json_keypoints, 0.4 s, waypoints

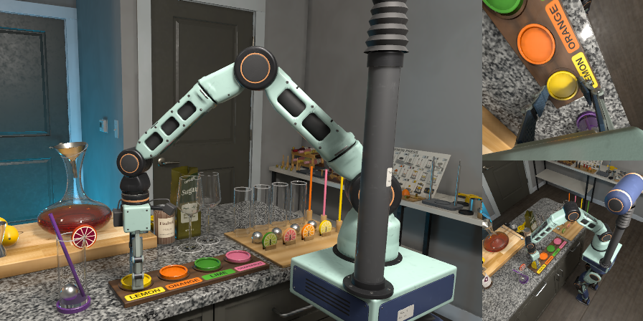R 390 403 959, 0 1 -100, -96 26 0, 71. Base. Camera -521 728 1397, 81 -56 -16, -57 -82 2
{"arm": {"points": [389.5, 401.5, 1079.0, 433.7, 390.6, 959.1, 346.2, 414.4, 958.9]}, "base": [0.0, 0.0, 0.000]}

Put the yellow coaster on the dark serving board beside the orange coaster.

{"arm": {"points": [389.5, 401.5, 1079.0, 439.1, 389.1, 959.1, 340.9, 415.9, 958.9]}, "base": [-0.1, 0.0, 0.000]}
